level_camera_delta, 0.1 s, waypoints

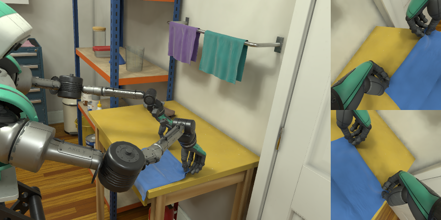R 128 627 950, -12 99 -12, 67 17 72, 0, tips 16 44 122, 21 57 125, 4 55 124, -13 52 122, -28 54 110. L 42 624 1139, -16 99 -2, -98 -16 -12, 0, tips 15 -48 121, 21 -56 125, 4 -56 125, -12 -52 121, -28 -54 109. Base. Camera 1515, 3 38 92, 100 -7 0

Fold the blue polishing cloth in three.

R500500500501501499500t500509496i499492497m500498499r500500500l500501500 L500500500501500499501t501493497i500507497m500502499r500500500 B500500500
